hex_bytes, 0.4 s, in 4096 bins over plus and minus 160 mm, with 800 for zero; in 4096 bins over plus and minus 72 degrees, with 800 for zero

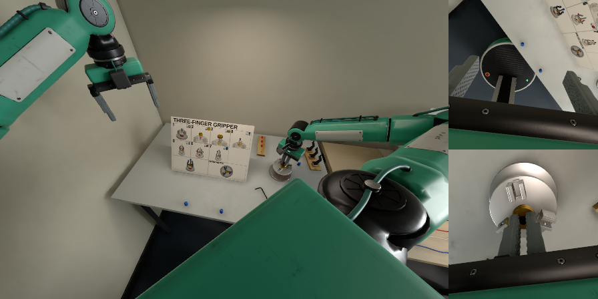R 311 611 476, 0 100 0, -71 0 70, 9. L -257 237 379, 0 100 0, 82 0 57, 110. Base. Camera 706, 0 73 68, 100 0 0

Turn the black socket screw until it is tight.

8008008007FF7FFDACFF6800800800800800800000800800800
